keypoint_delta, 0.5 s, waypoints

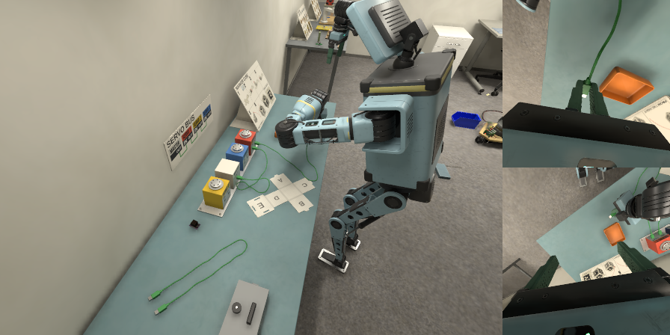R 413 476 1296, 0 100 0, -61 0 -79, 110. L 333 799 1169, 4 96 26, -99 0 13, 14. Base. Camera 914, 0 69 73, 100 0 0

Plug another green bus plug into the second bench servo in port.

R500500500500500501500500501 L393502355488501486459501507 B500500500
